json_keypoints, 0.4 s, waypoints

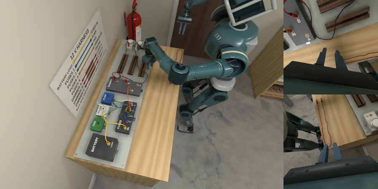R 306 -276 146, 4 62 -79, 100 -9 -2, 17. L 487 143 151, -2 -1 -100, -53 -85 2, 28. Base. Camera 382 910 1019, 11 -52 -85, -98 -22 1
{"right": {"points": [300.8, -349.6, 240.7, 287.4, -274.0, 146.6, 323.9, -277.3, 146.0]}, "left": {"points": [489.9, 144.5, 270.6, 474.5, 122.7, 151.1, 500.0, 163.5, 150.1]}, "base": [0.0, 0.0, 0.000]}

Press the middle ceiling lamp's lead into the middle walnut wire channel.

{"right": {"points": [301.2, -349.4, 240.6, 287.8, -273.7, 146.6, 324.3, -277.0, 145.9]}, "left": {"points": [528.2, 111.5, 218.6, 513.9, 91.4, 98.8, 540.5, 130.6, 98.4]}, "base": [0.0, -0.3, 0.000]}
